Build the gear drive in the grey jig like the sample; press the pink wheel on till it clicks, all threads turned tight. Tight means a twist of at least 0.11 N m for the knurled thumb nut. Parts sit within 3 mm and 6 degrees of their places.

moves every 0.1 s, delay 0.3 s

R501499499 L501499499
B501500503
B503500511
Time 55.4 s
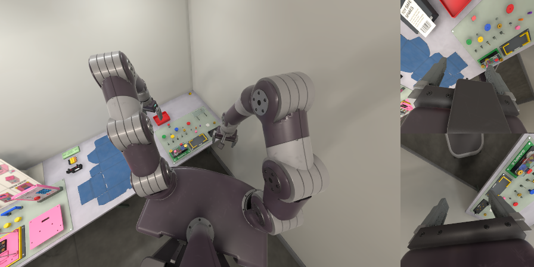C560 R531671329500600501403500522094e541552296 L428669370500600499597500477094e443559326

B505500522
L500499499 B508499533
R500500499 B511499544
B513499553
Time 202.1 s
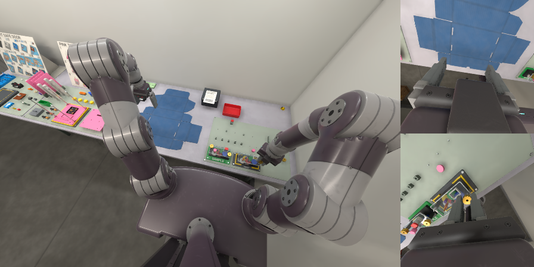C560 R579672303500600499575500434020e569549280 L428641370500600499597500477094e447547314

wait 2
R500501499
R500503499
R500504499
R500504499
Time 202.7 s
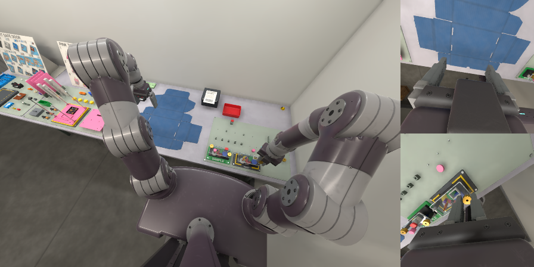C560 R579672304500600499575500434020e569549281 L428641370500600499597500477094e447547314

R500505499
R500505499
R500504499
hold
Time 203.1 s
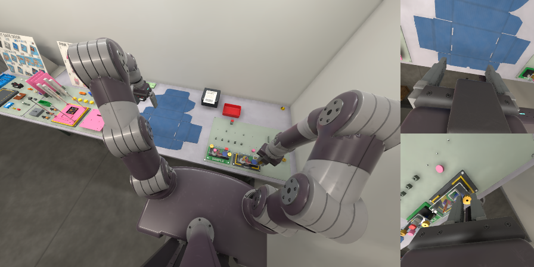C560 R579674304500600499575500434020e570550282 L427641370500600499597500477094e447547314

R500499499
hold
hold
hold
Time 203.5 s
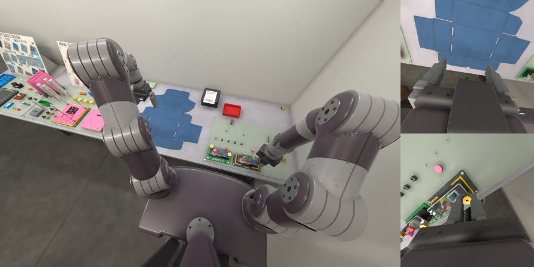C560 R579675304500600499575500434020e570551283 L428641370500600499597500477094e447547315

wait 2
R501500500501508500500
R501500500501518500500
R500500500500534500500
R500500500500548500500
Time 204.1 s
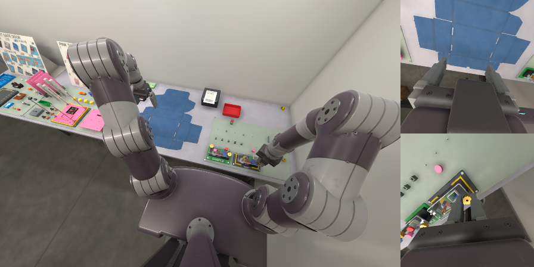C560 R579675304500600499573500431020e570551283 L427641370500600499597500477094e447547314

R500500499500555499500
R501500499500556499500
R501500499500557499500
R501500499500556500500
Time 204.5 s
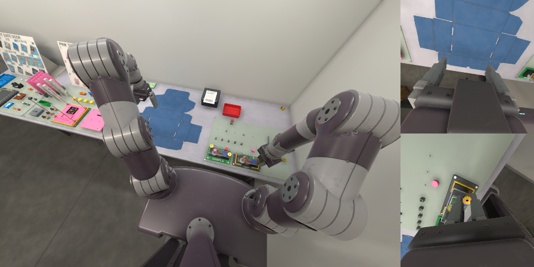C560 R579675304499600500520500402020e571551283 L428641370500600499597500477094e447547315

R501500499500556500500
R500500499499556499500
R500500499499556499500
R501500499499556499500
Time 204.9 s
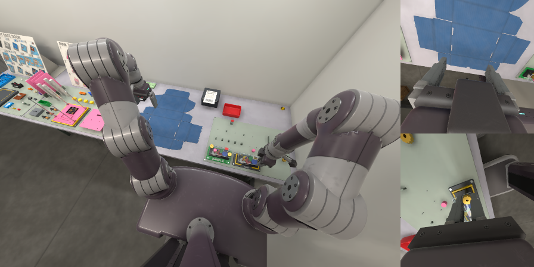C560 R579675304499600500443499418020e571551283 L428641370500600499597500477094e447547314

R501500499500557500500
R500500499500557499500
R500500499499556499500
R500500499499556500500
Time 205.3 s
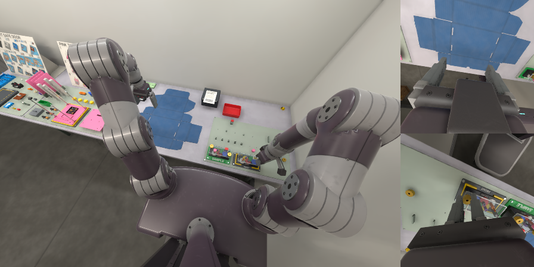C560 R579675304499600500401499485020e571551284 L428641370500600499597500477094e447547314

R501500499500556500500e500501498
R501500499500556499500
R500500499499557499500
R500500499499557499500
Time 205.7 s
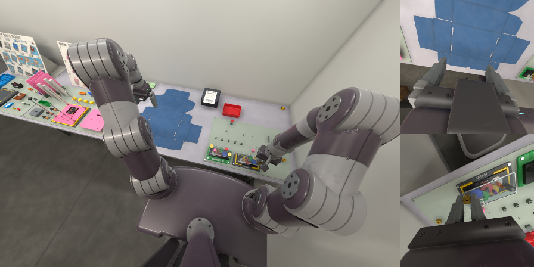C560 R579675304499600500421499561020e571551284 L428641370500600499597500477094e447547314

R500500499499556499500
R500500499499556499500
R500500499500557499500
R500500499500557499500
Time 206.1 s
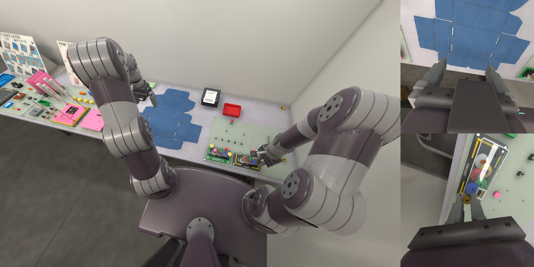C560 R579675304499600500489500599020e571550284 L427640370500600499597500477094e447547314

R500500499499556500500
R501500499499556500500
R500500499500556499500
R500500499500556499500
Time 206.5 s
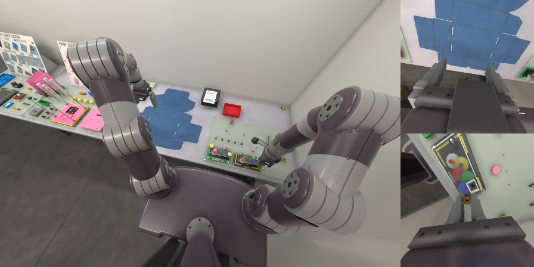C560 R579675304499600500565501576020e571550285 L428640370500600499597500477094e447547314

R500500499499552500500
R501500499499546500500
R501500499500529500500
hold
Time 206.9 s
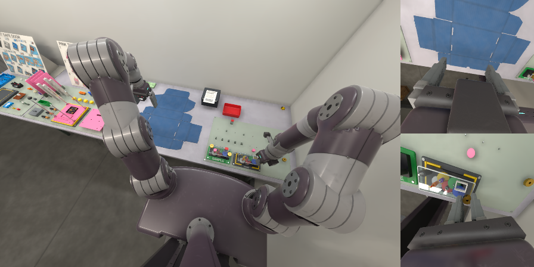C560 R579675304499600500600501507020e571550285 L428640370500600499597500477094e447547314

R500500499500502500500
hold
hold
hold
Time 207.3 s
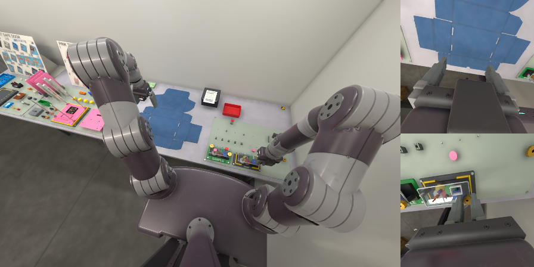C560 R579675304499600500598501481020e572550285 L428640370500600499597500477094e447547314

R500500499500492500510
R500500499500481500508
R500499499500465500500
R500499499500452501500e499501496 Le500499500
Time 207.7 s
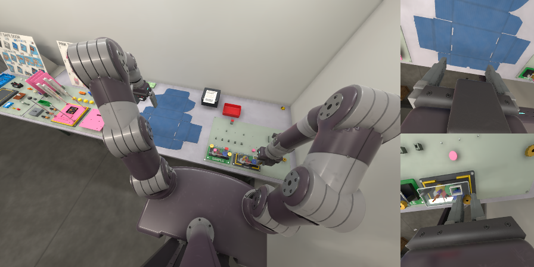C560 R579675304500600500599500485021e571550285 L428640370500600499597500477094e447547314

R500499499501445501500
R501500499501443501500
R501500499500443501500
R500499499500443501500
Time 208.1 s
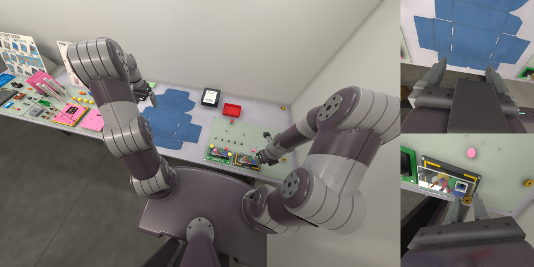C560 R579675304500600500589500545028e571550284 L427640370500600499597500477094e447547314

R500499499501443501500
R500499499501443501500
R500500499501443501500
R500500499501443501500
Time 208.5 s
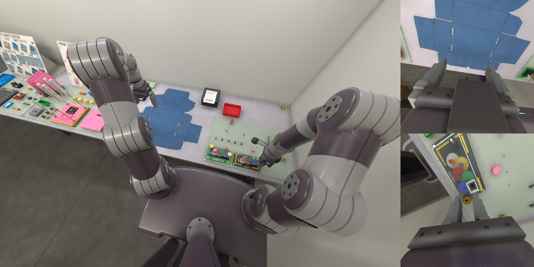C560 R579675304500600500528501596028e571550284 L427640370500600499597500477094e447547314

R500499499500443500500
R501499499500443500500
R500499499501444501500
R500500499501444501500
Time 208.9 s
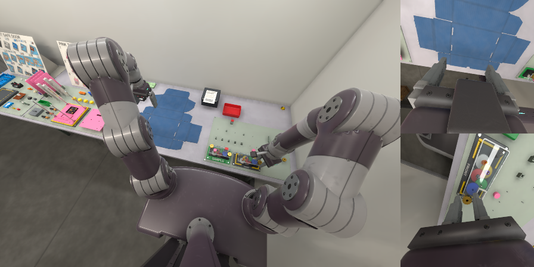C560 R579675304500600500449500586028e571551284 L427640370500600499597500477094e447547314

R500500499501443500500
R501499499500444500500
R501499499500444501500
R500500499500443501500
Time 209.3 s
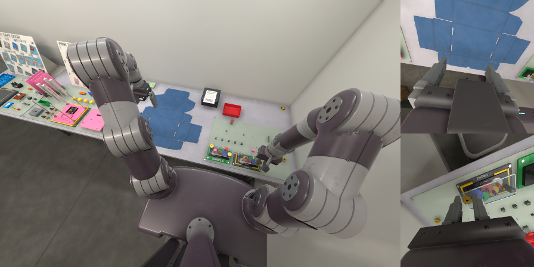C560 R579675304500600500402500521028e571551283 L427640370500600499597500477094e447547314

R500500499501443501500
R500499499501443500500
R500499499501444500500
R500500499500444500500
